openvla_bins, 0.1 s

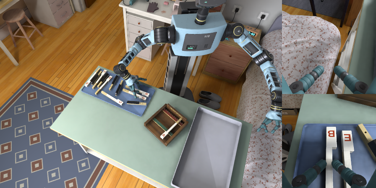R -8 -33 1472, 63 63 44, -41 76 -50, 112, tips 19 -88 119, 19 88 118, -19 12 132, -19 -12 132. L 784 228 1202, -8 98 19, -99 -10 6, 112, tips 19 88 119, 19 -88 119, -19 -17 132, -19 17 131. Base. Camera 1254, 0 -55 -83

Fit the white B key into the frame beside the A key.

131 124 114 128 131 133 255 128 128 128 128 128 128 128 128 128 128 128 128 128 128 128 128 128 128 255 128 128 128 128 128 128 128 128 128 128 128 128 128 128 128
